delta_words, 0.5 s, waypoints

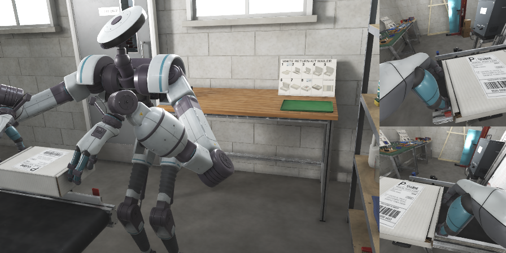R -644 467 1088, 36 91 -20, -45 -1 -89, 70, tips 16 14 153, 29 104 155, 6 105 154. L -369 469 985, -41 91 9, 23 1 97, 71, tips 17 -13 153, 29 -105 155, 6 -105 154. Base. Camera 1519, -2 33 95, 100 5 0

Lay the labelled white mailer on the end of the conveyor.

R right 3 up 2 away 3 tipaway 0 open 3t505498501i501501500m500500500 L left 1 up 2 away 4 tipaway 0 open 2t505501501i501501499m500501500 B499500499
